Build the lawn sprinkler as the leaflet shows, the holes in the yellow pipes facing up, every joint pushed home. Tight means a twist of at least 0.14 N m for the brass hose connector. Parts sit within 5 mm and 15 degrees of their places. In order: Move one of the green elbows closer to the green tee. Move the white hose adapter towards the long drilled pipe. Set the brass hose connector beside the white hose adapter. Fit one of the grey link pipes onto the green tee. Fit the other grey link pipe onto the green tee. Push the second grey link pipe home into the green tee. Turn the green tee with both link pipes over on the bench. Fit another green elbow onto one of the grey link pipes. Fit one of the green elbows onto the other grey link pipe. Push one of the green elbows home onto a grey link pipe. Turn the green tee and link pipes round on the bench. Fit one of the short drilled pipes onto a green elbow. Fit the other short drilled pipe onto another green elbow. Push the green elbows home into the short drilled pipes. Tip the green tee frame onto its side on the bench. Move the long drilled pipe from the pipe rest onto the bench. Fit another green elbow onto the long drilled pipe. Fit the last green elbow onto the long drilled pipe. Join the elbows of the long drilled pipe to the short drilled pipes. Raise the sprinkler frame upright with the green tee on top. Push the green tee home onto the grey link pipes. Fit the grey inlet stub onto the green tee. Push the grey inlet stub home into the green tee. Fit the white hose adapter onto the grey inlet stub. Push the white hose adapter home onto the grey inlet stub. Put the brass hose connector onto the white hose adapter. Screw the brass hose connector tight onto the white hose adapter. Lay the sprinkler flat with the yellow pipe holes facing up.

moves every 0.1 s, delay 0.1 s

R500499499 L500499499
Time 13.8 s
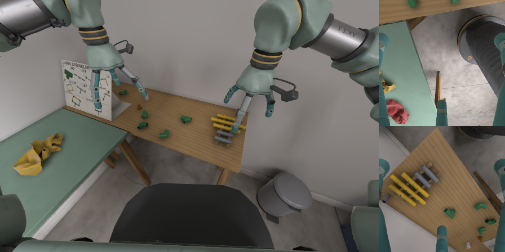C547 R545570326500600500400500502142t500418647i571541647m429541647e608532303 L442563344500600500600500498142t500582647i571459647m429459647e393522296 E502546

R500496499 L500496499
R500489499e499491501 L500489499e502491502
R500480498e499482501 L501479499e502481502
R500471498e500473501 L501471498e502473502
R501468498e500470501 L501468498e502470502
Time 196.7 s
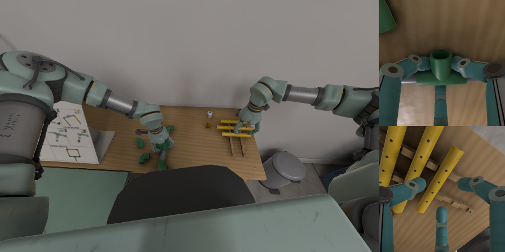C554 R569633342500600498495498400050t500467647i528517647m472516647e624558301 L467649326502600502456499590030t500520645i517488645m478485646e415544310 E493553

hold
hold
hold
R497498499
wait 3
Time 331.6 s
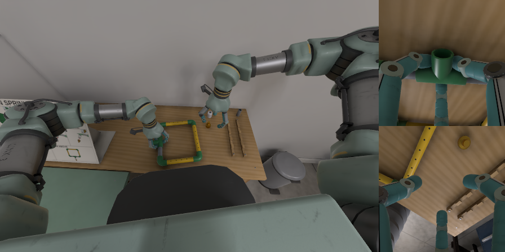C554 R530611342495600503599504516062t500463647i534519647m466520647e598533319 L461649331506600496434507575029t500521645i520491645m479487646e399569301 E493553

R516474501t500505500i495498500m504497500 L497463521t500469482i461519470m538524470
R515474500t500505500i495497500m505497500 L497454525501500500500t500469481i460519468m539525468
R515473500499500499500t500505500i496497500m505497500 L498450525501503498500t500468480i460521466m542526464
R515472500t500505500i496497500m505497500 L498450524502507496500i461522467m543525463
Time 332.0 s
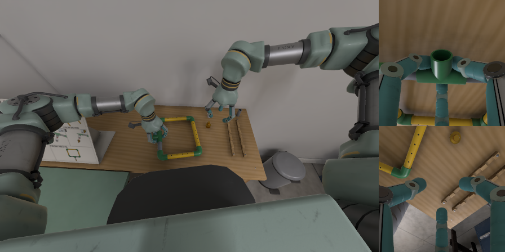C554 R535604342495600503599504516051t500468647i529517647m470517647e602530315 L460641336505600496434507575030t500521645i518489645m477488647e400564302 E493553

R515472500t500505500i495497500m505497500 L499456519502513493500i463523468
R515472500t500505500i495497500m505497500 L499463515503518490500
R515472500t500505500i495497500m505497500 L500470510504521488500m544523463
R515472500t500505500i495497500m505497500 L501475506504522488500
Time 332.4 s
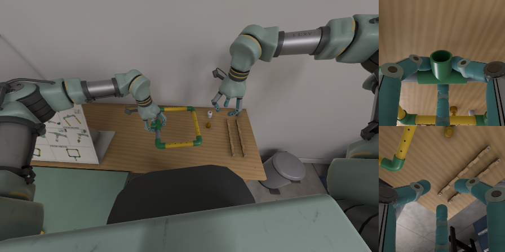C554 R540595342496600502599504516036t500475647i523513647m477513647e606524311 L460626343511599497446509584029t500521645i517489645m476488647e399555302 E493553

R515471500t500505500i495497500m505497500 L501478504505522488500i463524469m545523462
R515472500t500505500i495497500m505497500 L502479503506523488500
R515471500t500505500i495497500m505497500 L501480504507522487500
R515472500500500499500t500505500i495497500m505497500 L502480504507522487500
